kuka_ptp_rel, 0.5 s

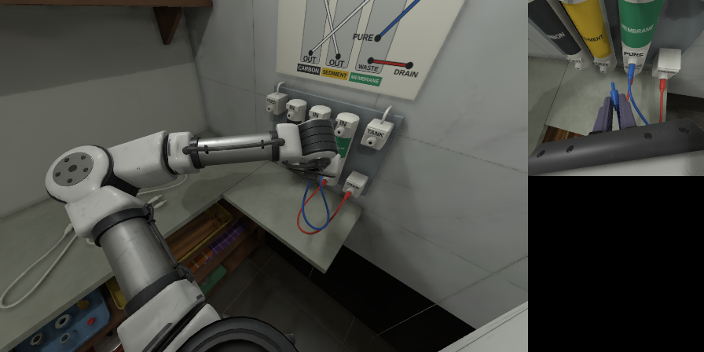R joints -32 107 71 132 -80 -77 -70, 604 -291 204, 49 -39 -78, -61 -79 2, 13. Torso joints 573. Base. Head -19 41. Camera 250 -27 553, 71 -24 -66, -32 -95 0

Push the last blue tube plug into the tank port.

PTP_REL {A1 5.75, A2 0.58, A3 -9.02, A4 -2.92, A5 -6.17, A6 3.96, A7 13.10}
GRIP(0.0)
